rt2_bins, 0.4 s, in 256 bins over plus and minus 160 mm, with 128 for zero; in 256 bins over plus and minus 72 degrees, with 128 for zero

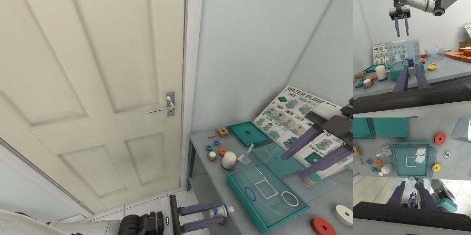R 454 -217 258, -16 27 -95, -86 -51 1, 46. L 313 -43 109, 50 -87 0, -87 -50 0, 23. Base. Head 20 38. Camera 151 29 585, 74 27 -62, 34 -94 0

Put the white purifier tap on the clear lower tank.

0 128 128 128 128 128 128 163 128 128 128 128 128 128 255 128 128 153 128 128
